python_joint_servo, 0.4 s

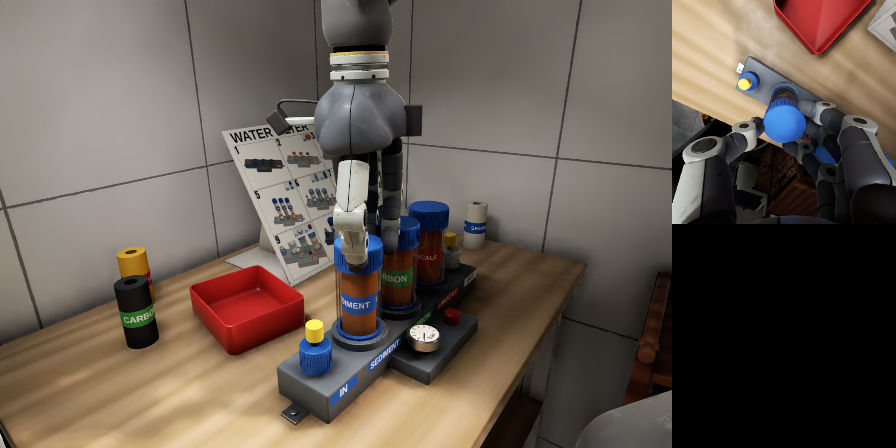R joints -19 11 1 120 -16 58 36, 472 143 894, 0 -1 -100, 86 -51 0, 51, tips 0 -37 175, 30 26 178, 0 37 178, -30 9 176. Torso joints 639. Camera 41 310 1081, 90 -28 -34, -31 -95 -3
arm.servo_j([-0.331, 0.195, 0.010, 2.086, -0.286, 1.012, 0.621])
arm.gripper.move(0.051)
arm.move_thumb(0.000, -0.037, 0.175)
arm.move_index(0.030, 0.026, 0.178)
arm.move_middle(0.000, 0.037, 0.178)
arm.move_ring(-0.030, 0.009, 0.176)
torso.move(0.639)

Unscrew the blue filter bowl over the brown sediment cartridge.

arm.servo_j([-0.238, 0.195, 0.113, 2.081, -0.299, 1.014, -0.180])
arm.gripper.move(0.036)
arm.move_thumb(0.000, -0.006, 0.164)
arm.move_index(0.030, 0.004, 0.172)
arm.move_middle(0.000, 0.018, 0.173)
arm.move_ring(-0.030, -0.003, 0.171)
